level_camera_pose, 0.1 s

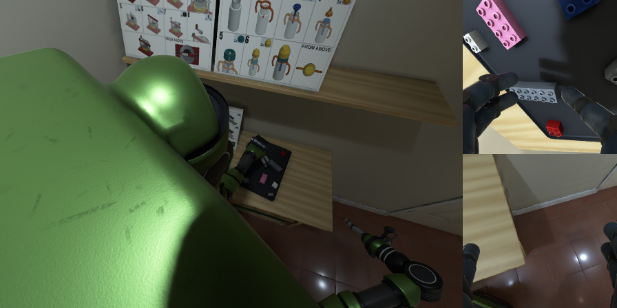R 585 751 58, 43 76 49, 83 -13 -54, 126, tips 0 -75 146, 12 74 147, -12 74 147. L 208 873 464, 41 90 -18, -35 34 87, 45, tips 0 32 145, 12 -31 147, -12 -31 146. Base. Head 58 59. Camera 1805, 0 86 51, 100 0 0
R646688265543576549583487446126t500500500i500500500m500500500 L552718366541590482465534587045t500500500i500500500m500500500 B500500500 E500500

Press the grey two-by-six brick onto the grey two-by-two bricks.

R646688264543576549583488446126 L561720366521596483510516598045t500499499
